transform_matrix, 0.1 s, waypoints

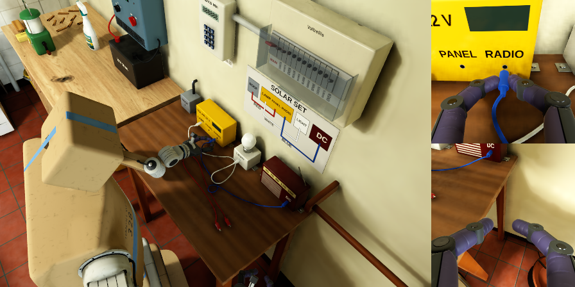R 419 -291 116, 69 50 -53, 57 -82 -2, 22, tips 0 -20 146, 0 19 146. L 516 345 38, 90 31 -31, 33 -94 0, 7, tips 0 13 146, 0 -10 146. Base. Camera 145 -583 1140, 26 61 -75, 92 -39 0
right matrix: 0.441 0.574 0.691 0.419 0.288 -0.819 0.496 -0.291 0.850 -0.020 -0.526 0.116; gripper: 0.022; thumb: 0.000 -0.020 0.146; index: 0.000 0.019 0.146
left matrix: 0.291 0.329 0.898 0.516 0.100 -0.944 0.314 0.345 0.951 -0.002 -0.308 0.038; gripper: 0.007; thumb: 0.000 0.013 0.146; index: 0.000 -0.010 0.146
base: 0.000 0.000 0.000

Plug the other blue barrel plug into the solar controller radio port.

right matrix: 0.442 0.567 0.695 0.419 0.283 -0.824 0.491 -0.291 0.851 -0.020 -0.524 0.116; thumb: 0.000 -0.019 0.146; index: 0.000 0.019 0.147
left matrix: 0.274 0.326 0.905 0.530 0.094 -0.945 0.312 0.348 0.957 -0.001 -0.289 0.040; gripper: 0.000; thumb: 0.000 -0.008 0.136; index: 0.000 0.018 0.131
base: 0.000 0.000 -0.001
